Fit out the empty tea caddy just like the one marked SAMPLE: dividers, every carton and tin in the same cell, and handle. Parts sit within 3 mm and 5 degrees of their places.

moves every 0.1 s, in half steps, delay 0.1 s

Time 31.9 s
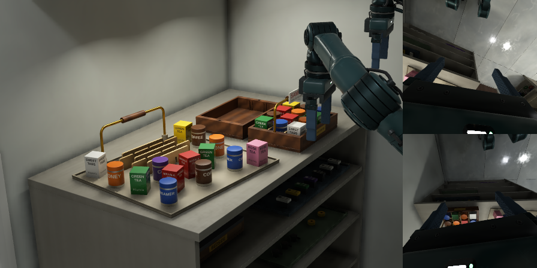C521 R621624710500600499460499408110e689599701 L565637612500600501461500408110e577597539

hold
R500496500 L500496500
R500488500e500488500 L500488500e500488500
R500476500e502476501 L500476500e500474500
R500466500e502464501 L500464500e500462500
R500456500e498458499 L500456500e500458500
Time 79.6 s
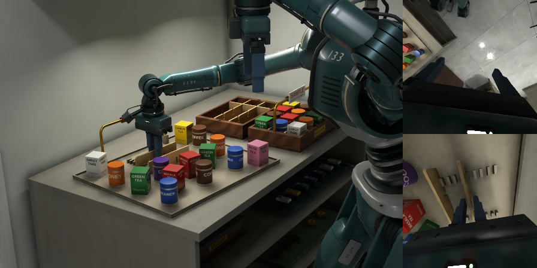C521 R460693713501600500424501564017e531633736 L525592557499600500509500400110e575567509

hold
R500500500500502500483
hold
hold
hold
R500498500
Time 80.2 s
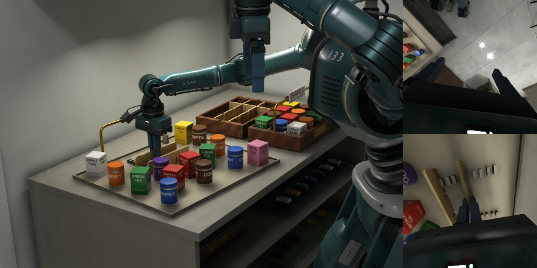C521 R460693713500600500424500565005e531633736 L525592557499600500509500400110e575567509

R500488500
R500476500
R500460500
R500448500
R500438500
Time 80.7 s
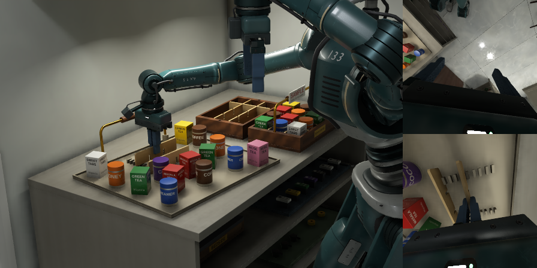C521 R460688713500600500424500565004e531632737 L525592557499600500509500400110e575567509

R503432503500502500500
R519438524500514500500
R539448547500528497500
R552466569500536497500
R560482578500538497500
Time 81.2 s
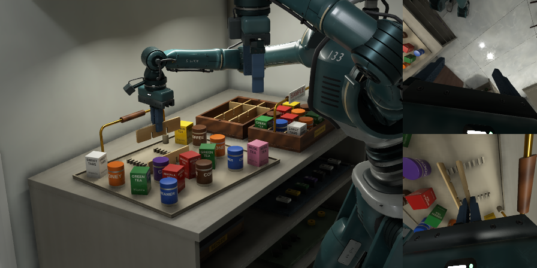C521 R464672718500600500431500572004e534626743 L525592557499600500509500400110e575567509

R564494583501538496500
R564498583501538496500
R564500583500538497500
R564500583500538497500
R562498582500538497500
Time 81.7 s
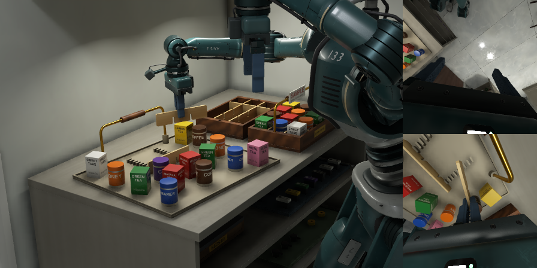C521 R478670737503600500457501590004e552620756 L525592557499600500509500400110e575567509

R562498582501538496500
R564500583501538496500
R565500585500538497500
R564500583500538497500
R562498582500538497500
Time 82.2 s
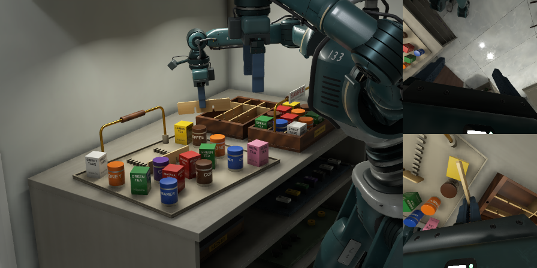C521 R497670762506600498495502600004e569610763 L525592557499600500509500400110e575567509

R563500580501538496500
R564498583503538497500
R564500583501538498500
R564500583501538498500
R562510579500538497500
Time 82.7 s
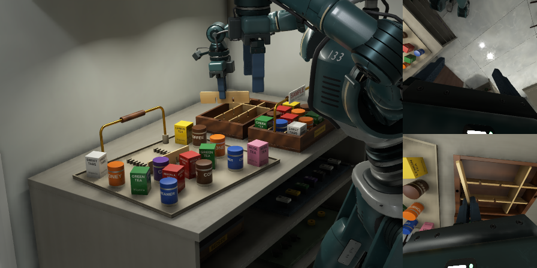C521 R513670784507600496530501595004e580600765 L525592557499600500509500400110e575567509

R557522573500536497500
R538534552501526498500
R520538526501514498500
R506526508501506498500
R502510501
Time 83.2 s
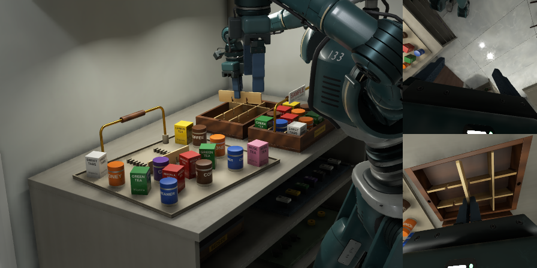C521 R525676800508600494554501584004e582598765 L525591557499600500509500400110e575567509

hold
hold
hold
R497504500
R497508500498500499500
R499512502
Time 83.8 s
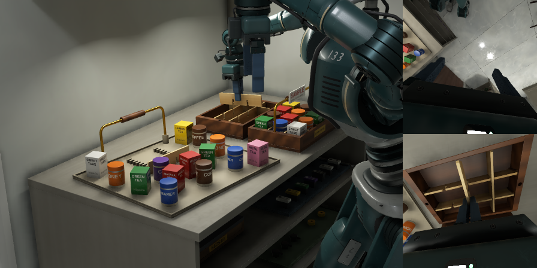C521 R525678800508600494555500583004e581599765 L525592557499600500509500400110e575567509

R500512500
R500512500
R499512502
R496510502
R497510500502500501500
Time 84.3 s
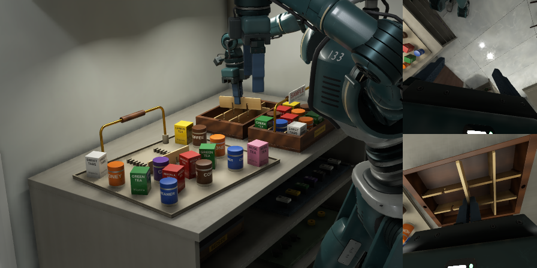C521 R525681800509599494555500583004e580600765 L525592557499600500509500400110e575567509

R500510500503500505500
R500510500505500509500
R500510500504500508500
R500512500503500505500
R501512498505500504500
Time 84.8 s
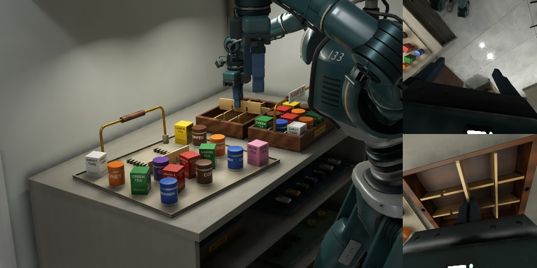C521 R525684800504600496555501583004e581599765 L525592557499600500509500400110e575567509

R501512498505500504500
R503510500502500504500
R502512501
R500512500
R500512500
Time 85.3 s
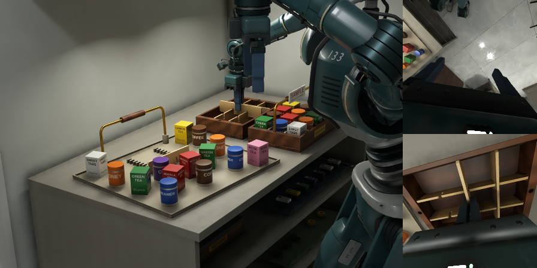C521 R525687800500600499555501583004e582598765 L525592557499600500509500400110e575567509

R500512500
R500512500
R501512498
R500512500
R500512500
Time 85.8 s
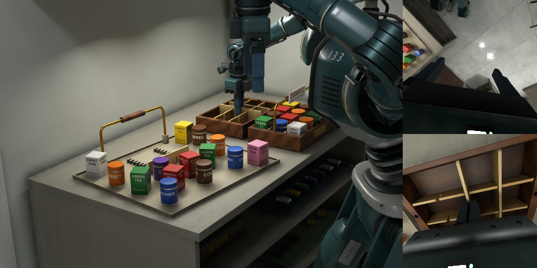C521 R525690800501600499555501583004e581599765 L525592557499600500509500400110e575567509

R500512500
R500510500
hold
hold
R499502502
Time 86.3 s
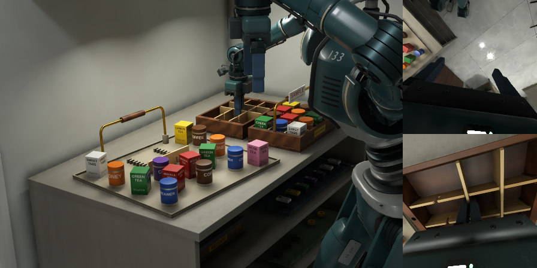C521 R525692800501600499555501583004e580600765 L525592557499600500509500400110e575567509

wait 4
R500500500
hold
hold
hold
R500500500500500500513
hold
hold
hold
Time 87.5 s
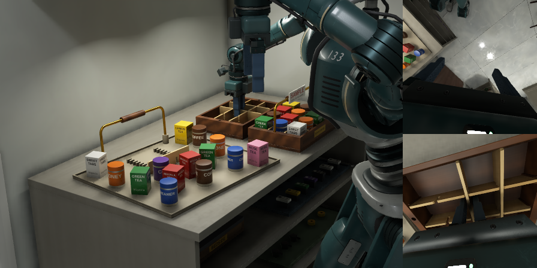C521 R525692800501600499555501583017e580600765 L525592557499600500509500400110e575567509

R500496500
R500486500
R500472500
R501454498
R495442491500496500500
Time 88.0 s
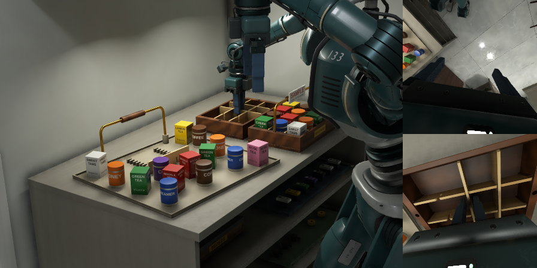C521 R525688800501600499555501583017e581598765 L525592557499600500509500400110e575567509

R482436472500482500500
R468444448500468500500
R457464426500462500500
R450482415500462500500
R446494409498462499500
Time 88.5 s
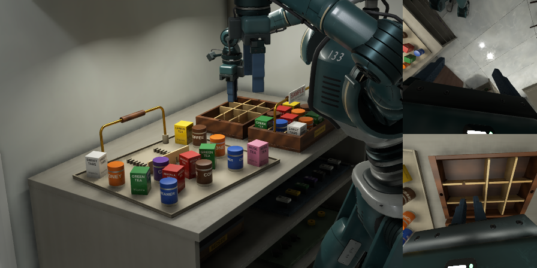C521 R518674787500600499535500594017e585593764 L525592557499600500509500400110e575567509

R446500409498462499500
R446502409500462500500
R446502409500462500500
R446500409500462500500
R446502409499462502500
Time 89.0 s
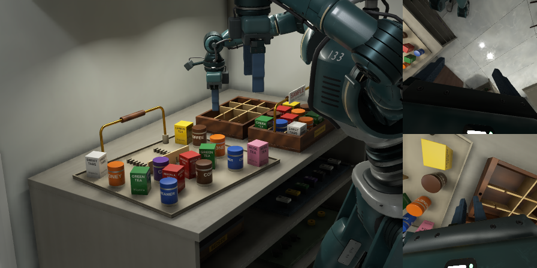C521 R504674763501600500500500600017e578601765 L525591557499600500509500400110e575567509

R446500409499462502500
R446502409500460500500
R446500409500460500500e432556478
R447502407500462500500
R446500409500462500500
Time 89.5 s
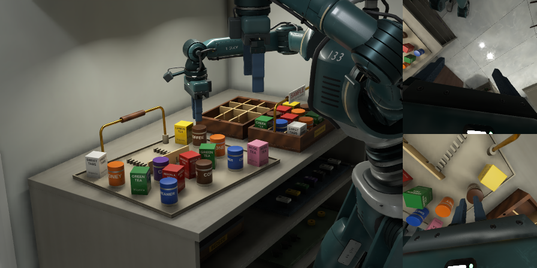C521 R490674739501600500465500593017e564616761 L525592557499600500509500400110e575567509

R447502410500462500500
R447502410500462500500
R447502410500462500500
R446502409500462500500
R451508418500466500500
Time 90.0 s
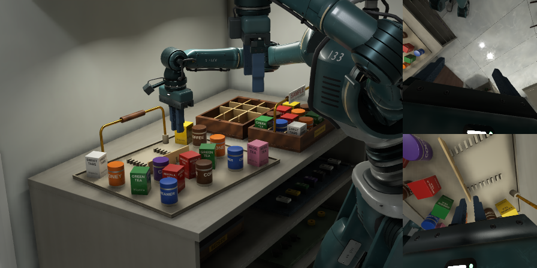C521 R476674715501600500434500575017e544627750 L525591557499600500509500400110e575567509

R466518441499478502500
R481522466499488502500
R493514486
hold
R500500500
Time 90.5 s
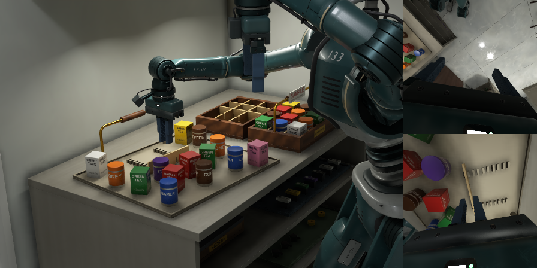C521 R470677703500600500424500565017e534631741 L525592557499600500509500400110e575567509

hold
R500504500
R500514503
R500526503
R502532501
R502538501
R500544500
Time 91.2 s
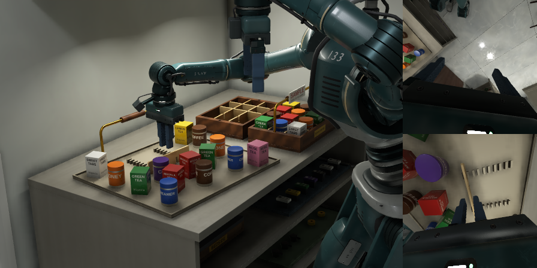C521 R470682704500600500424500565017e535633741 L525592557499600500509500400110e575567509

R500546500
R500538500
R502528501
hold
hold
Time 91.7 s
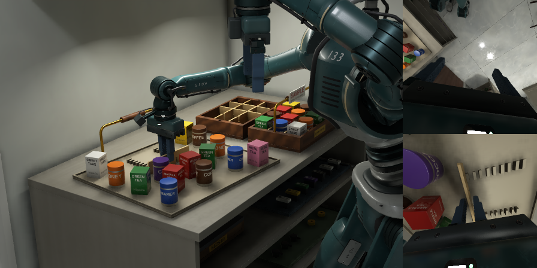C521 R470692704500600500424500565017e536636740 L525592557499600500509500400110e575567509

hold
R500500500502500501483
hold
hold
hold
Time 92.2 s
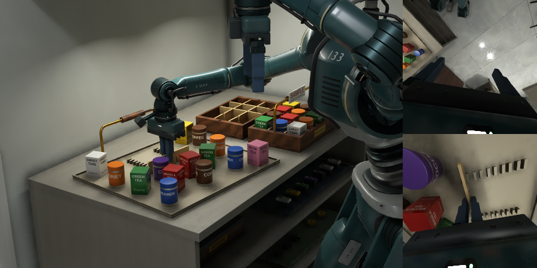C521 R470693704500600501424499565005e536636740 L525592557499600500509500400110e575567509

hold
hold
R500496500
R500484500
R498470499
R498456499
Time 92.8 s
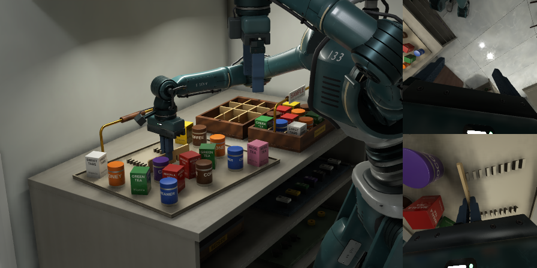C521 R470691704500600501424499565004e536636740 L525592557499600500509500400110e575567509

R500446500
R500436500
R504434508500506497500
R517440530500520497500
R531454554500532497500
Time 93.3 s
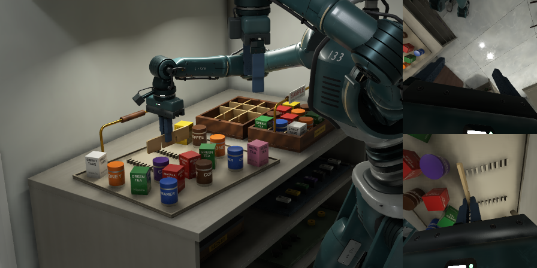C521 R470675705500600501426500567004e535631741 L525592557499600500509500400110e575567509

R539470569500536497500
R545486578500538497500
R546494579500538497500
R545498581501538496500
R545498581501538496500
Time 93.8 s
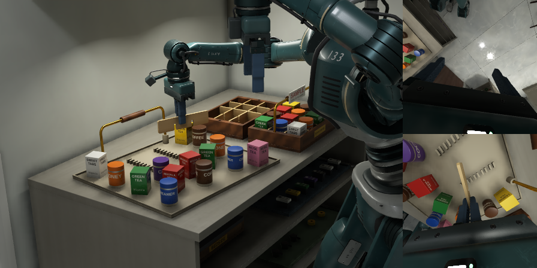C521 R481669724503600500453501588004e547625753 L525592557499600500509500400110e575567509

R545500581500538497500
R546498579501538498500
R546498579503538497500
R545498581501538496500
R545500581500538497500
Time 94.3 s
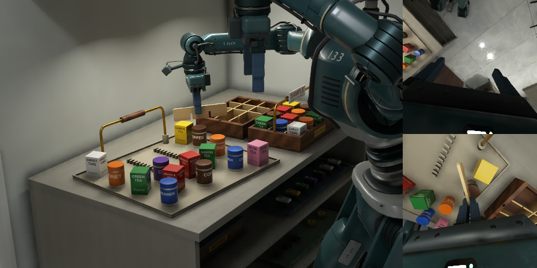C521 R493669746506600499486501599004e562616761 L525592557499600500509500400110e575567509

R545500581501538498500
R546498579501538498500
R545498578500538497500
R545498581500538497500
R545500581500536497500
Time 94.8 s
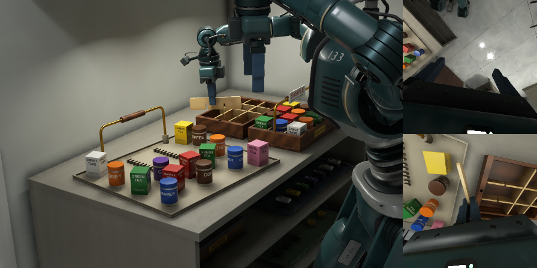C521 R505669767508600497522501598004e575605764 L525592557499600500509500400110e575567509

R543504580503536497500
R543514577503538497500
R538526565501534498500
R524536540501524498500
R510536519501512498500
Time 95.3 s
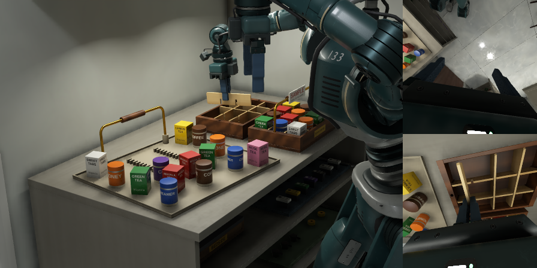C521 R515673786508600495552500586004e580599765 L525592557499600500509500400110e575567509

R502522507
hold
hold
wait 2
R500502500499502502500
R500506500497502500500
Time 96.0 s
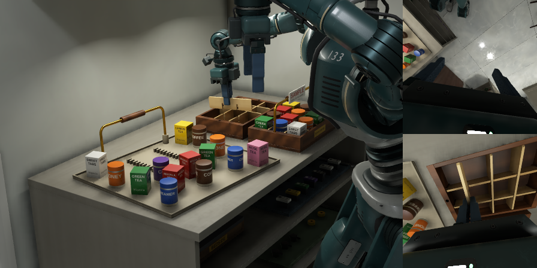C521 R516677788509599495554499584004e579600765 L525592557499600500509500400110e575567509

R500510500497502500500
R501512498
R500512500
R500512500
R500512500
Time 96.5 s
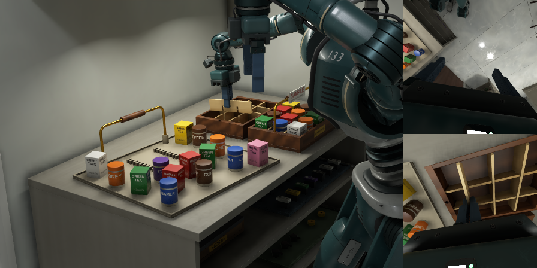C521 R516679787508599494556501583004e578601765 L525592557499600500509500400110e575567509

R499512502
R496510502502500501500
R499510502503500505500
R500510500505500509500
R500512500505500507500
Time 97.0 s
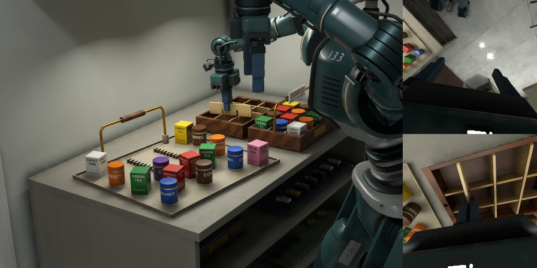C521 R516682788507600495556501583004e578602765 L525592557499600500509500400110e575567509

R500512500503500505500
R500512500503500505500
R501510498503500505500
R501512498
R500512500502500501500
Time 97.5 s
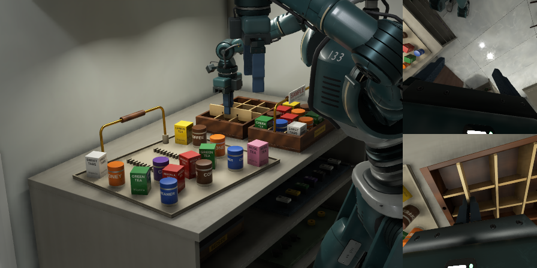C521 R516685787501600498556501583004e580599765 L525592557499600500509500400110e575567509

R500512500
R501512498
R500512500
R500512500
R500512500
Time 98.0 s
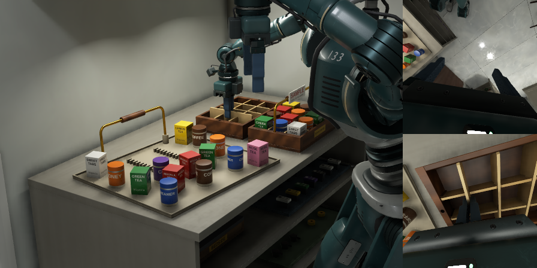C521 R516689787500600499556501583004e579600765 L525592557499600500509500400110e575567509

R500512500
R500510500
R500510500
R500510500
hold
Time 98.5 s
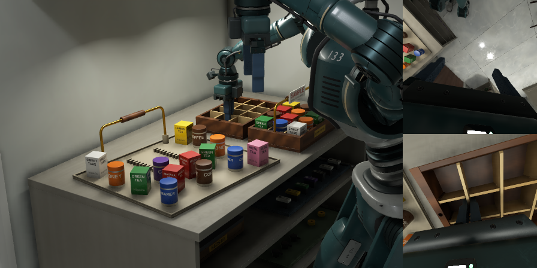C521 R516692787501600499556501583004e579601765 L525592557499600500509500400110e575567509

R500506500
hold
hold
R500500500
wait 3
R499502502500500500513
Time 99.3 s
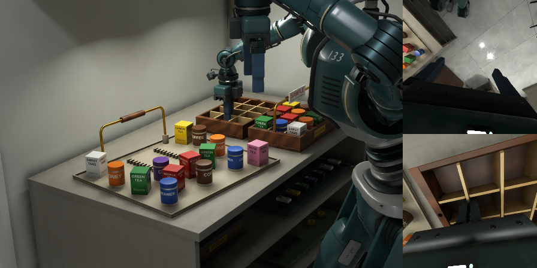C521 R516692787501600499556501583004e578601765 L525592557499600500509500400110e575567509

hold
hold
hold
R500496500
R501488498
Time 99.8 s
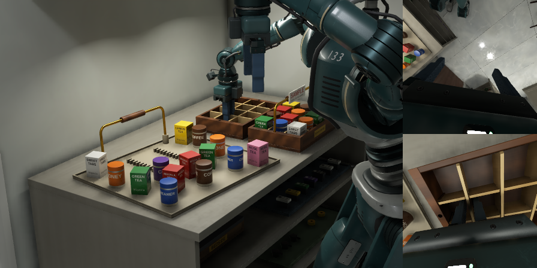C521 R516692787501600499556501583017e578602765 L525592557499600500509500400110e575567509

R500476500
R500458500
R498442496
R489434488502498504500
R475434477504496508500
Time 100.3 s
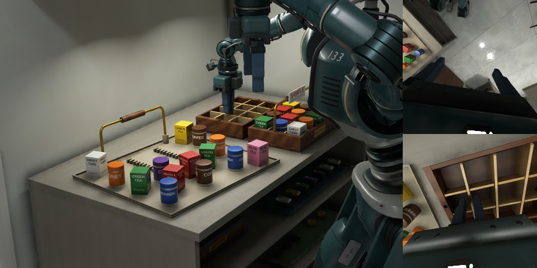C521 R516682787500600499555501583017e581597765 L525592557499600500509500400110e575567509

R455450458507496511500
R437470441507496511500
R428488430507494511500
R429496429507494511500
R429498429507494511500
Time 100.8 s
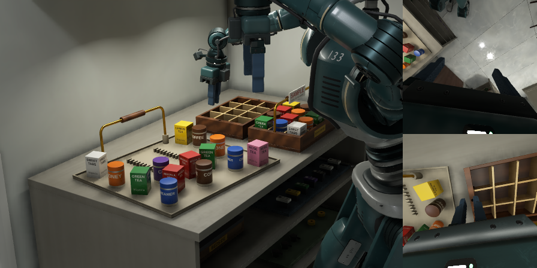C521 R502672773491599505551501586017e580597765 L525592557499600500509500400110e575567509

R429500429507494511500
R429504432505496512500
R436508437505496512500
R453514453504496508500
R472520472502498504500
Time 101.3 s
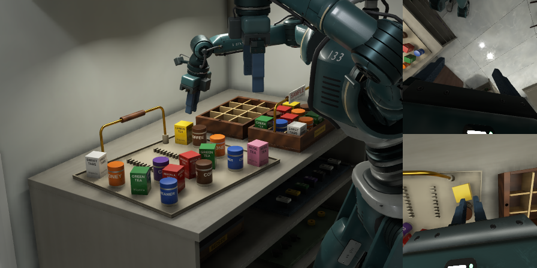C521 R484673755480598510547501588017e570611764 L525592557499600500509500400110e575567509

R487514487502500501500
hold
R500500500
hold
R500502503500500500540
R499510502500500500540
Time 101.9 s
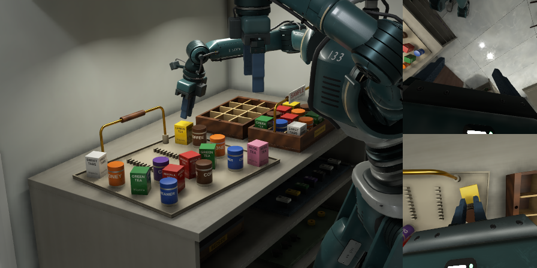C521 R482675753479597511547500588017e567615762 L525592557499600500509500400110e575567509

R497520503500500500540
R496526502
R495526503
R495526503
R495526503
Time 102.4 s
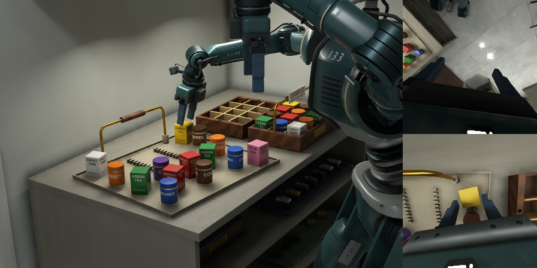C521 R481680753479597511547501588058e566617762 L525592557499600500509500400110e575567509

R496526502
R496524502
R497514503
R499504502
hold
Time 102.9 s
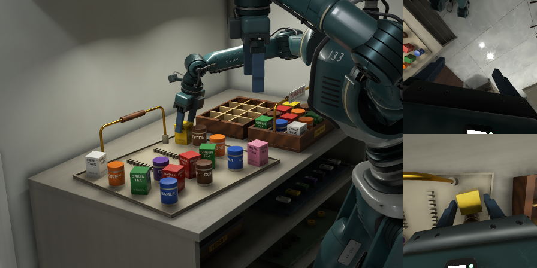C521 R480686754479597511547500588062e564620761 L525592557499600500509500400110e575567509

hold
R500498500500500500460
R500500500500500500460
R500500500502500501460
R500500500500500500460
R500500500500500500490
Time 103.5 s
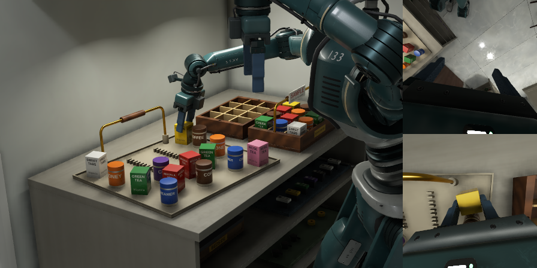C521 R480686754479597511547500588045e564620761 L525592557499600500509500400110e575567509

R500500500500500500490
R500494500500500500490
R500482500500500500490
R500466500
R500454500
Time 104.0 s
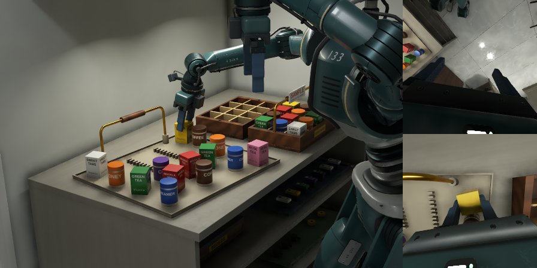C521 R480685754479597511547500588043e565619761 L525592557499600500509500400110e575567509

R500444500
R501436498
R508432512
R522440533
R537454556500502500500
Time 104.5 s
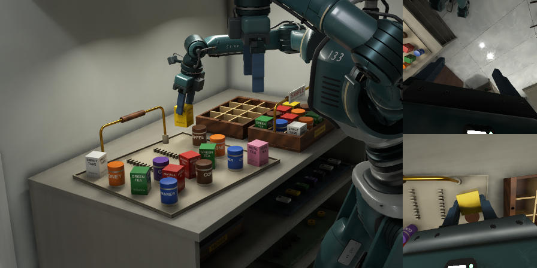C521 R480669755479597511547500588043e566615762 L525592557499600500509500400110e575567509

R548472573500504500500
R555486584
R558494587501504498500
R555496587e544454500
R555498587500502500500
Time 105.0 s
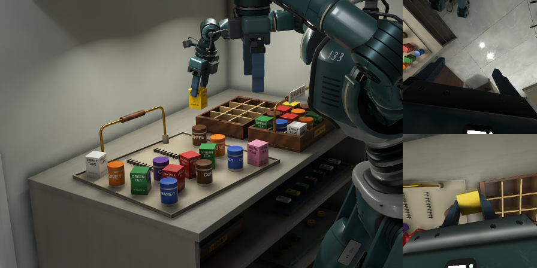C521 R493663774479597512549500587043e579599765 L525592557499600500509500400110e575567509

R557500588500504500500
R558500587
R557498585500504500500
R557498585
R557500585501502498500
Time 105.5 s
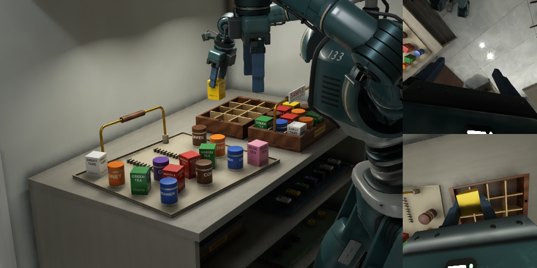C521 R507662797480597512552500586043e587591764 L525592557499600500509500400110e575567509

R557500585501504498500
R557500585
R555504584500504500500
R545510568
R530518545
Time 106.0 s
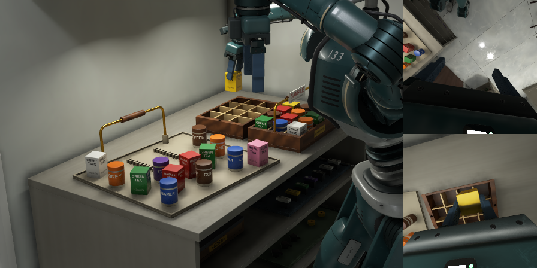C521 R522663820480597512554500584043e587592764 L525592557499600500509500400110e575567509

R517518524
hold
R502502501
hold
R500500500
